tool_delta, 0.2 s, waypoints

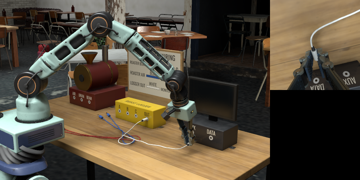R 215 614 1557, 23 94 25, -73 -1 69, 13. Base. Camera 680, 0 25 97, 100 1 0

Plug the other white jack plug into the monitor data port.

R498493501501500501487 B500500500
